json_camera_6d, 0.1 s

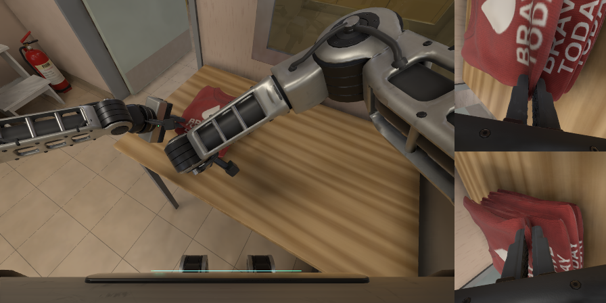R -23 -34 547, 26 -18 95, -33 90 26, 7. L -148 -91 585, 44 -9 89, -34 90 26, 7. Base. Head 0 56. Camera 1256, 0 -56 -83
{"right": {"position": [-0.023, -0.034, 0.547], "rotation": [0.906, 0.385, -0.176, -0.334, 0.905, 0.265], "gripper": 0.007}, "left": {"position": [-0.148, -0.091, 0.585], "rotation": [0.831, 0.419, -0.367, -0.340, 0.903, 0.262], "gripper": 0.007}, "base": [0.000, 0.000, 0.000], "head": [0.000, 0.979]}

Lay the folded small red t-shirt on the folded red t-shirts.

{"right": {"position": [-0.025, -0.032, 0.546], "rotation": [0.905, 0.388, -0.172, -0.340, 0.906, 0.254], "gripper": 0.006}, "left": {"position": [-0.149, -0.090, 0.584], "rotation": [0.830, 0.419, -0.367, -0.340, 0.903, 0.262], "gripper": 0.007}, "base": [0.000, 0.000, 0.000], "head": [-0.003, 0.977]}
